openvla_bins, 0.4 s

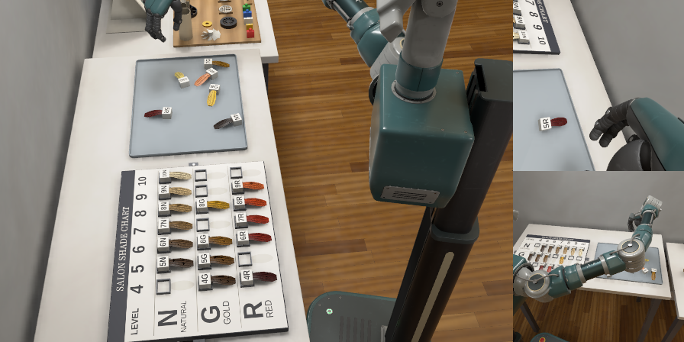R -229 -364 1503, 2 58 81, -72 57 -39, 35, tips 14 22 124, 24 72 125, 6 72 125, -10 40 66, -22 39 60. Base. Camera 1070, 0 -69 -73

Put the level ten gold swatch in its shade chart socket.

138 96 149 104 160 172 93 128 128 128 128 128 128 128 128 128 128 128 128 128 128 128 128 128 128
